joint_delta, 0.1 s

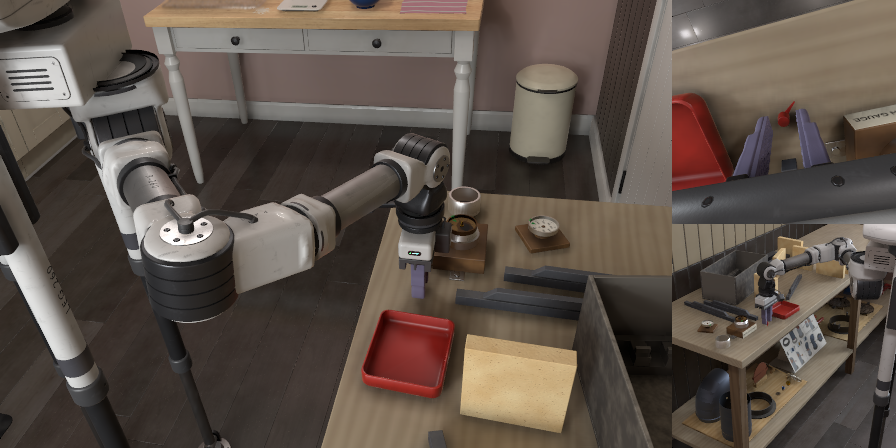R joints 67 93 -96 120 -91 83 -117, 660 -58 822, 1 0 -100, 20 98 0, 26. Torso joints 591. Base. Camera 609 -795 1489, -8 80 -59, 100 5 -7

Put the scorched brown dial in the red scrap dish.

R501518534500533521497538 T495 B500500500
